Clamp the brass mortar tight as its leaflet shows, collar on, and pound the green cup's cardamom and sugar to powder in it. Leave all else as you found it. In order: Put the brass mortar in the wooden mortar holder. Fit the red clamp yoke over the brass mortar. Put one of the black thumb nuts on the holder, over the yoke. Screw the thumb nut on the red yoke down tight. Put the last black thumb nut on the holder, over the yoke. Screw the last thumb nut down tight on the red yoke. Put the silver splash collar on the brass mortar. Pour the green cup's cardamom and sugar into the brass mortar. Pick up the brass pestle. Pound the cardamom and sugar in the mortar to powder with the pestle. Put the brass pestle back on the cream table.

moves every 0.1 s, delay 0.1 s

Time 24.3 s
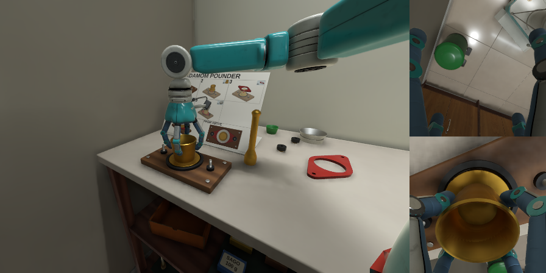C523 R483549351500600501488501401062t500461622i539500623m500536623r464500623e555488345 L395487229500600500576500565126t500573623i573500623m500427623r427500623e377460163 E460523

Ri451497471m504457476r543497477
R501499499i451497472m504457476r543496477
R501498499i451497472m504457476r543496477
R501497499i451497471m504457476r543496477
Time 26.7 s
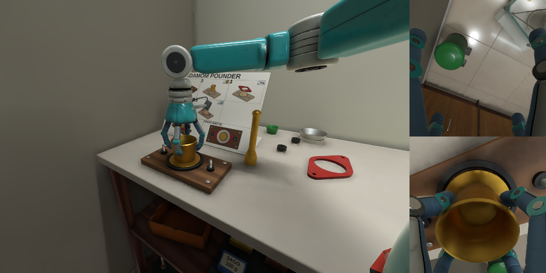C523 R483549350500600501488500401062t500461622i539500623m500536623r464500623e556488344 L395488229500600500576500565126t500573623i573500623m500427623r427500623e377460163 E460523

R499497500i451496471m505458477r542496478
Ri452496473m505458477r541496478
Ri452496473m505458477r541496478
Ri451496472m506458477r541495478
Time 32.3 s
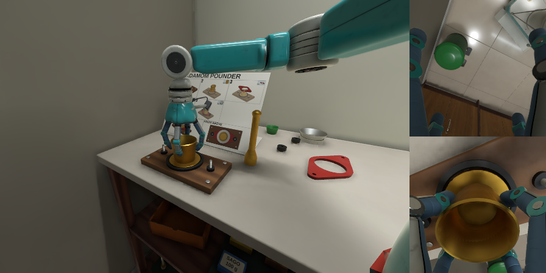C523 R483549350500600501488501401062t500460622i539500623m500536623r464500623e555488344 L395488229500600500576500565126t500573623i573500623m500427623r427500623e377460163 E460523

R502498498i451494471m508460479r539493481
R500498499i451494471m508460479r539493481
R499497499i451494472m508460479r539493481
R498497499i452494473m508460479r539493481
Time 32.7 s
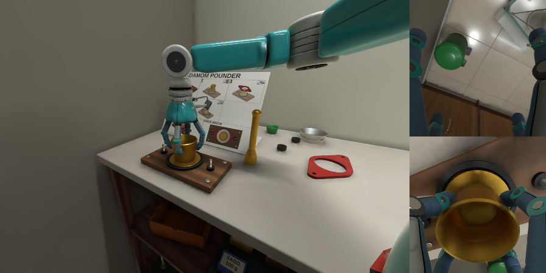C523 R483548350500600500488500401062t500461622i539500623m500536623r464500623e555487345 L395487229500600500576500565126t500573623i573500623m500427623r427500623e377460163 E460523

R497497498i452494473m508460480r539493481
R498497496i452494473m508460479r538493481
R498497494i452494473m508461479r538493481
R499498494i451494472m508461479r538493481
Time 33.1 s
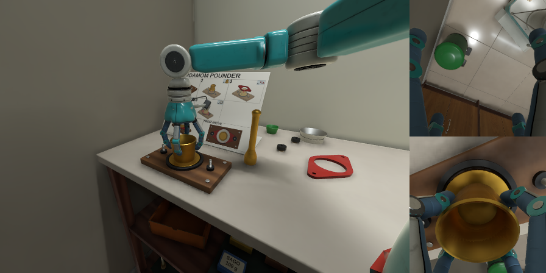C523 R483548350500600501488501401062t500460622i539500623m500536623r464500623e554487344 L395487229500600500576500565126t500573623i573500623m500427623r427500623e377460163 E460523

R501498493i451494471m508461479r538493481
R502498494i451494471m509461479r538493481
R503498495i450494470m509461480r538493481
R501498496i451494471m509461480r538493481
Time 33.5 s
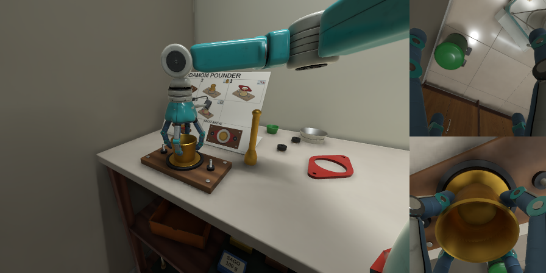C523 R483548350500600501488501401062t500460622i539500623m500536622r464500623e555487344 L395487229500600500576500565126t500573623i573500623m500427623r427500623e377460163 E460523

R499498497i451494471m509461480r538492481
Ri452494472m509461480r538492481
Ri452494472m509461480r538492481
Ri452493472m509461480r538492481
Ri451493472m509461480r538492481
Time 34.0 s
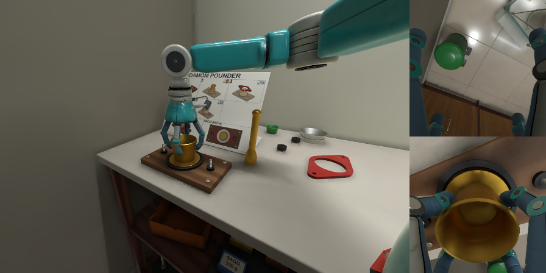C523 R483548350500600501488501401062t500460622i539500623m500536622r464500623e555487344 L395487229500600500576500565126t500573623i573500623m500427623r427500623e377460163 E460523

Ri451493472m509461480r538492481
R500499496i452493472m509461480r538492481
R500500496i452493472m509461480r538492481
Ri451493472m509461480r538492482
Ri451493472m509462481r538492482
Ri451493472m509462481r538492482
Ri452493472m509462480r538492482
R500499496i452493472m509462480r538492482
R500493496i451493472m509462481r538492482
R500486496i451493472m509462481r537492482
R500477497i452493472m509462480r538492482
R500472497i452493473m509462480r538492482
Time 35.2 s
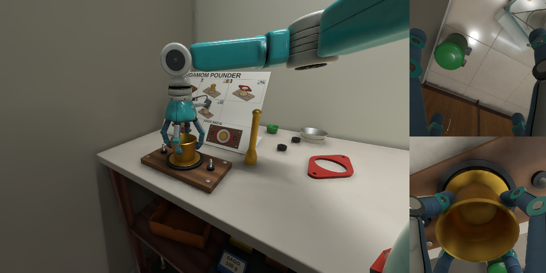C523 R483547350500600500488500401062t500460622i539500623m500536623r463500623e555486344 L395487229500600500576500565126t500573623i573500623m500427623r427500623e377460163 E460523

R501474499i452493473m509461481r538492482
R500480500i452493472m509461480r537492482
R500486500i452493472m509461480r537492482
Ri452493472m510462480r537492482
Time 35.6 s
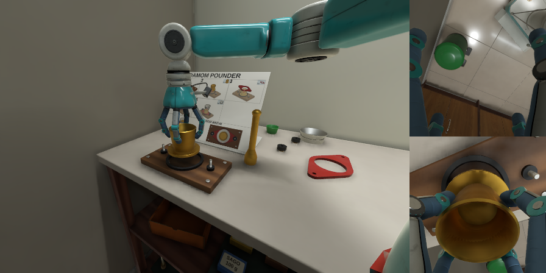C523 R483539349500600500488500401062t500461622i539500623m500536623r463500623e555483345 L395487229500600500576500565126t500573623i573500623m500427623r427500623e377460163 E460523

Ri452493472m510462480r537492482
Ri452493472m510462480r537491482
Ri452493472m510462481r537491482
Ri452493472m510462481r537491482
R501497498i452493472m510462481r537491482
R502505500i452493472m510462481r537491482
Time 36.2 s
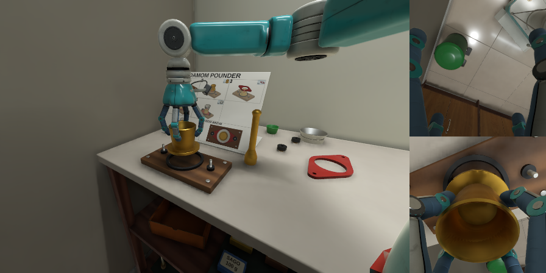C523 R483538349500600500488500401062t500461622i539500623m500536623r463500623e555482345 L395487229500600500576500565126t500573623i573500623m500427623r427500623e377460163 E460523

R502513501i452493472m510462481r537491482
R501515500i452493472m510462481r537491482
R501512499i452493472m510462481r537491482
R500508499i452493472m510462481r537491482
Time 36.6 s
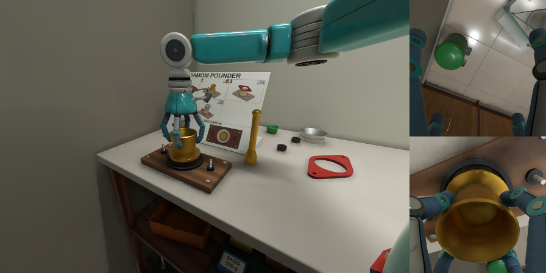C523 R483543350500600500488500401062t500461622i539500623m500536623r463500623e555485345 L395487229500600500576500565126t500573623i573500623m500427623r427500623e377460163 E460523

R501506498i452493472m510462481r537491482
R501502498i452493472m510462481r537491482
Rt500536484i452492472m510462481r537491482
Rt500535486i451493472m510462481r537491483
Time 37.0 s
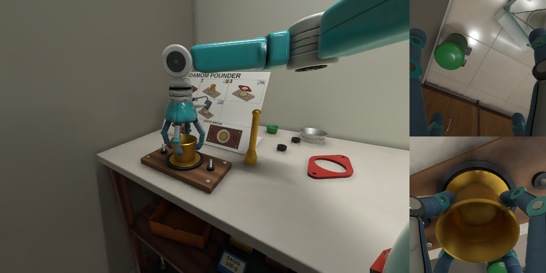C523 R483548350500600500488500401062t500461622i539500623m500536623r463500623e555488344 L395487229500600500576500565126t500573623i573500623m500427623r427500623e377460163 E460523

Ri451493471m510462481r537491482
R501500499t500527491i458497481m506468487r531496488
R501499499t500510498i485497497m503489498r511497498
R501498499t500499500i501500500m500501500r499500500
Rt500498500i502500500m500502500r498500500
Rt500497500i503500500m500503500r497500500
Rt500497500i503500500m500503500r497500500
R501497499t500488500i512500500m500514500r486500500
R500489499t500481500i519500500m500521500r479500500
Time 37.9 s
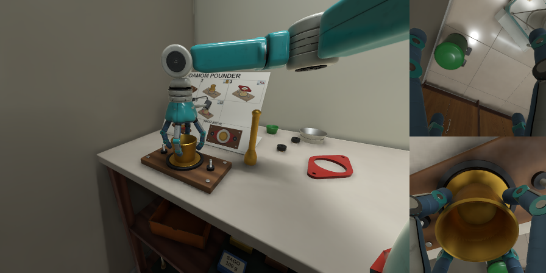C523 R483548350500600500488500401071t500456622i543500623m500540623r459500623e555488345 L395487229500600500576500565126t500573623i573500623m500427623r427500623e377460163 E460523

R500478500t500475500i524500500m500527500r474500500
R500464500t500481501i521500500m500523500r477500500e501480502
R501452499t500489500
R506445499t500496500
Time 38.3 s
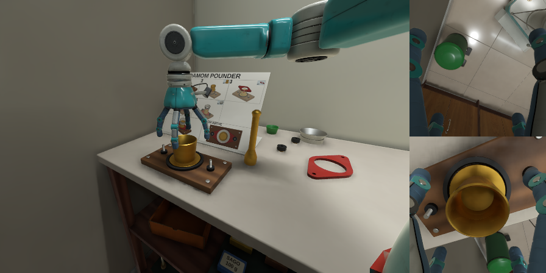C523 R483537350500600500488500401126t500429623i569500623m500569624r430500624e555483345 L395487229500600500576500565126t500573623i573500623m500427623r427500623e377461163 E460523

R514445499
R529453500500501500500
R544466500500502500500
R554482499499502500500
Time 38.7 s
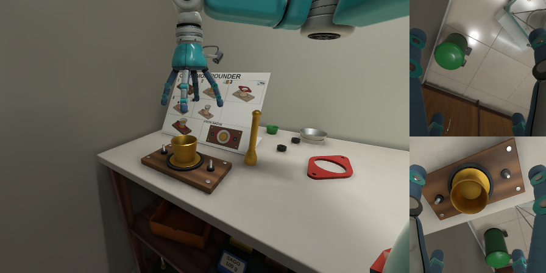C523 R493516350500600501487501401126t500427623i572500623m500573623r427500623e562472345 L395488229500600500576500565126t500573623i573500623m500427623r427500623e377461163 E460523

R559495499499502500500
R560501499500502500500
R560501499500502500500
R561502499500502500500
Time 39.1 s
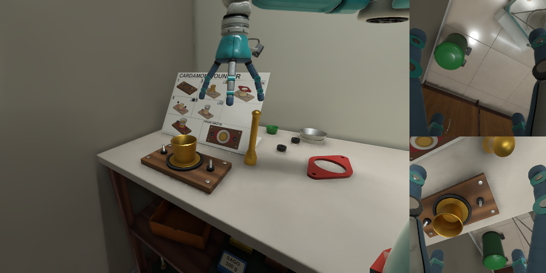C523 R518514350499600500484500401126t500427623i572500623m500573623r427500623e587466340 L395488229500600500576500565126t500573623i573500623m500427623r427500623e377460163 E460523

R560502499500502499500
R560502498499502499500
R560502499499502500500
R560502499500502500500
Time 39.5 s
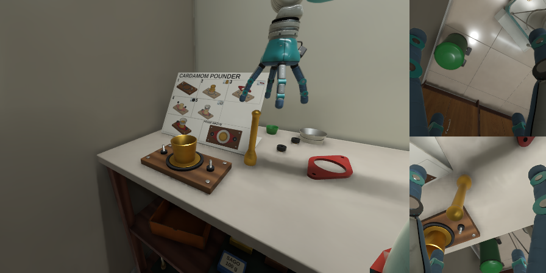C523 R545516350500600500481500402126t500427623i572500623m500573623r427500623e608456324 L395487229500600500576500565126t500573623i573500623m500427623r427500623e377461163 E460523

R560502499500502500500e522471454
R560502499500502500500
R560505500500502500500
R557513499500502499500
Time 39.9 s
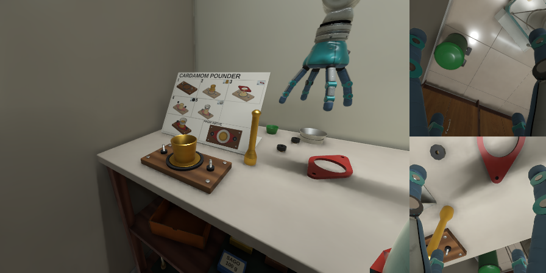C523 R568517351500600500479500402126t500427623i572500623m500573623r427500623e619442304 L395487229500600500576500565126t500573623i573500623m500427623r427500623e377460163 E460523

R551523499500502500500
R537534499
R523539500
R511533500501500499500
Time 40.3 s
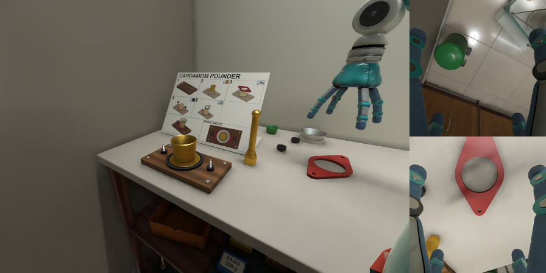C523 R590529351499600499476499403126t500427623i572500623m500573623r427500623e621438296 L395487229500600501576500565126t500573623i573500623m500427623r427500623e377460164 E460523

R503522499
R500511498
hold
hold
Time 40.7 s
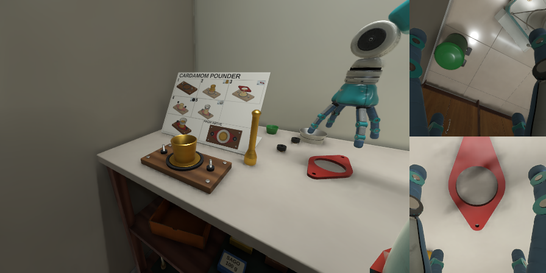C523 R592538351500600500476500403126t500427623i572500623m500573623r427500623e620441300 L395487229500600500576500565126t500573623i573500623m500427623r427500623e377460163 E460523

hold
hold
hold
R499499501
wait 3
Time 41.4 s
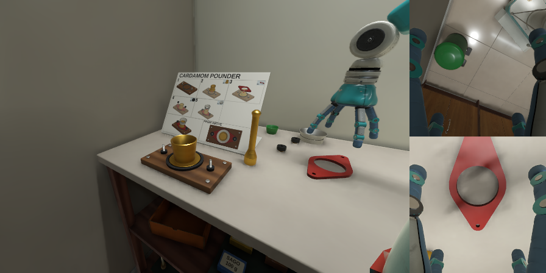C523 R592538351500600500476500403126t500427623i572500623m500573623r427500623e620441301 L395487229500600500576500565126t500573623i573500623m500427623r427500623e377460163 E460523

R501506500
R502515501
R502523500
R501528500
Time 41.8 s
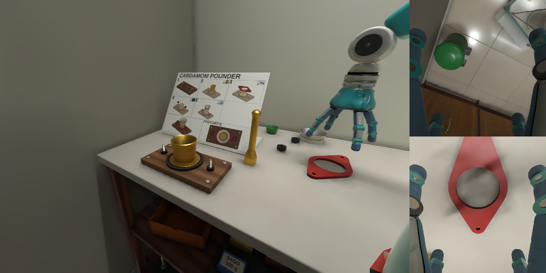C523 R592540351500600500476500403126t500427623i572500623m500573623r427500623e620442303 L395487229500600501576500565126t500573623i573500623m500427623r427500623e377460164 E460523

R501530499500500500500
R501529499
R501526499
R500522500
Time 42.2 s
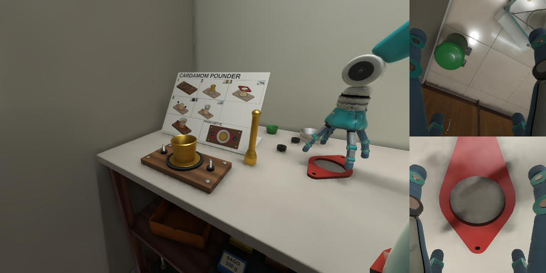C523 R592555351500600500476500403126t500427623i572500623m500573623r427500623e618448310 L395487229500600500576500565126t500573623i573500623m500427623r427500623e377460163 E460523

R500516500
R500510499
R501505499
hold
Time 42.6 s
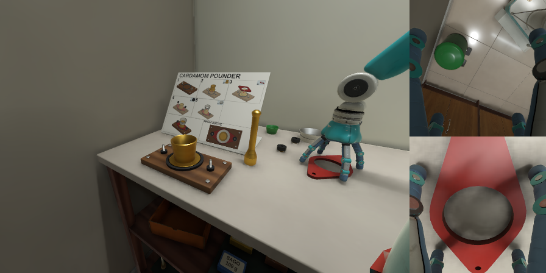C523 R592562351500600500476500403126t500427623i572500623m500573623r427500623e617452314 L395487229500600500576500565126t500573623i573500623m500427623r427500623e377460163 E460523

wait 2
Rt500505500i495500500m500495500r505500500
hold
Rt500505500
Rt500504499i496500499m500497499r503500499
Rt500503500i496500500m500496500r504500500
Rt500503500i496500500m500496500r504500500
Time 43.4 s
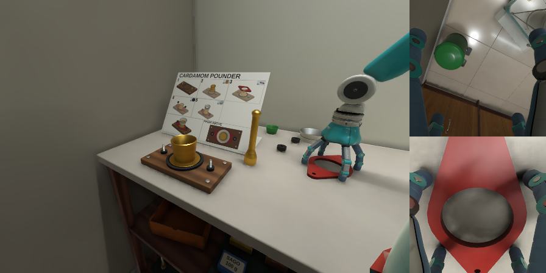C523 R592563351500600500476500403117t500435623i565500623m500565623r434500623e617453314 L395487229500600500576500565126t500573623i573500623m500427623r427500623e377460163 E460523

Rt500503500i495500500m500496500r504500500
Rt500503500m500496500r504500500
Rt500503500i495500500m500496500r504500500
Rt500498500i501500500m500499500r499500500
Rt500506502i489500502m500490502r510500502
Rt500514502i478500502m500479502r522500502
Rt500521501i469500499m500470500r531500500
Ri470500499
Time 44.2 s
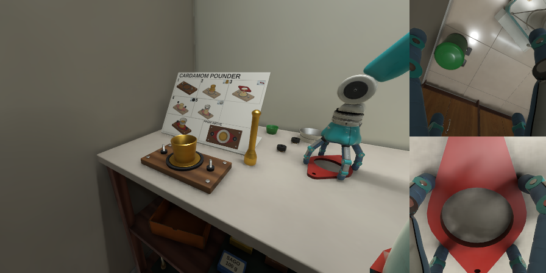C523 R592563351500600500476500403108t500438624i560500624m500560624r439500624e617453314 L395487229500600500576500565126t500573623i573500623m500427623r427500623e377460163 E460523

R500494500
R500485500
R500472500
R500457500
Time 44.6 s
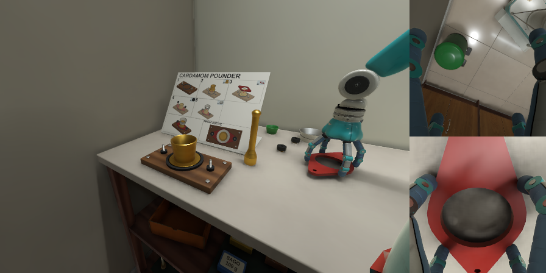C523 R592559351500600500476500403107t500439624i559500624m500559624r439500624e617451313 L395487229500600500576500565126t500573623i573500623m500427623r427500623e377460163 E460523

R499447500
R499442500e507480470
R494441500500501500500
R486443500500504500500
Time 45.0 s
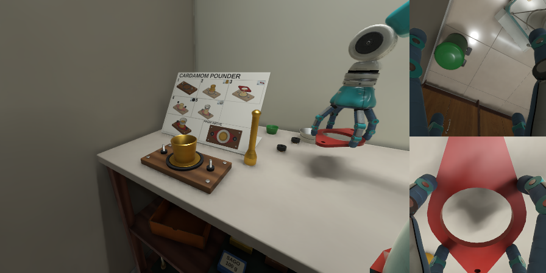C523 R592540351500600500476500403107t500439624i559500624m500559624r439500624e620442302 L395487229500600500576500565126t500573623i573500623m500427623r427500623e377460163 E460523

R474451500499508500500
R460461501499511500500
R449473501500514500500
R444482501500516500500
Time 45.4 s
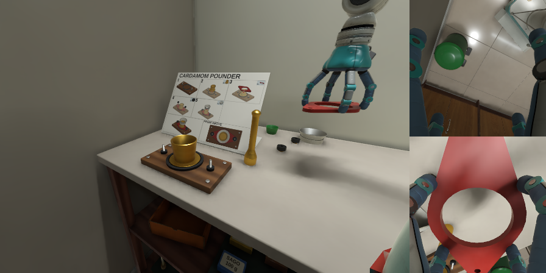C523 R578517351500600500463500407107t500439624i559500624m500559624r439500624e621439297 L395487229500600500576500565126t500573623i573500623m500427623r427500623e377460163 E460523

R442487501500516500500
R442489501500517500500
R442490500500517500500
R441489500500517501500
